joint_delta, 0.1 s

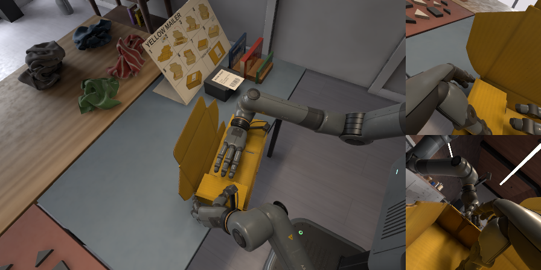R joints 19 15 -10 87 102 -86 -82, 493 -1 62, -7 74 -67, -18 65 74, 96, tips 16 -15 121, 30 110 121, 6 111 123, -18 111 119. L joints -11 15 -28 129 -6 -71 99, 495 115 69, 36 -66 -66, -65 -68 33, 94, tips 17 9 123, 29 -103 125, 6 -102 125, -18 -102 121. Torso joints 662. Base. Camera 328 303 794, 36 -42 -83, -84 -53 -10

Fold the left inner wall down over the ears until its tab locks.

R503494499475505495484500t500498500i500500500m500500500r500500500 L474503489516494520496499t499500500i500500500m500500500r500500500 B500500500
